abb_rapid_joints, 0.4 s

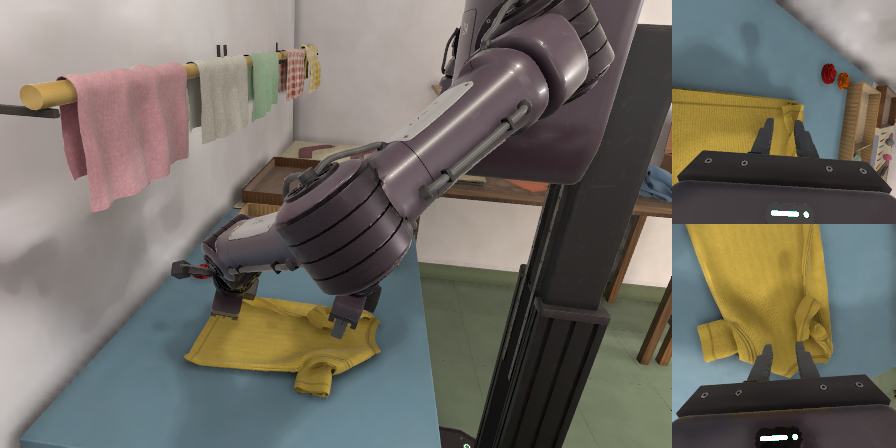R joints 20 -5 -84 84 16 -109 68, 283 107 69, 19 -32 -93, -9 -95 30, 32. L joints 52 44 -90 88 -23 -7 126, 515 68 54, 33 -56 -76, 5 -79 61, 29. Torso joints 825. Base. Camera 217 747 547, 12 -91 -40, -99 -16 6
T_ROB_R: MoveAbsJ [20.2,-4.8,-83.6,84.5,16.4,-109.2,67.7], vmax, fine, tool0;
T_ROB_R: g_MoveTo 32.4;
T_ROB_L: MoveAbsJ [51.5,43.6,-89.7,88.3,-23.1,-6.9,126.1], vmax, fine, tool0;
T_ROB_L: g_MoveTo 28.7;
Set_torso [824.6];
Set_base [0.0,0.0,0.0];

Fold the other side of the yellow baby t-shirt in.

T_ROB_R: MoveAbsJ [19.3,-5.1,-82.0,87.4,16.8,-107.7,66.8], vmax, fine, tool0;
T_ROB_L: MoveAbsJ [54.4,45.1,-89.8,92.4,-29.4,-13.2,128.0], vmax, fine, tool0;
T_ROB_L: g_MoveTo 31.2;
Set_base [-0.1,0.1,0.0];
